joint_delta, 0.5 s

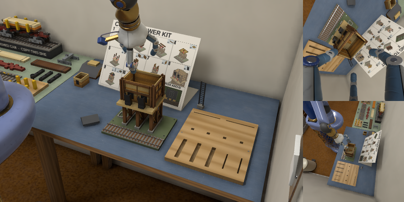R joints 61 18 2 108 33 49 -91, 383 -343 291, 44 8 -89, 88 16 45, 86, tips 0 -51 146, 44 26 146, -44 26 147. Torso joints 572. Base. Camera -429 -750 733, 76 33 -56, 41 -91 1

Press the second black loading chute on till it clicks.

R508592521498540421435501t500500500i501500500m499500500 B500500500
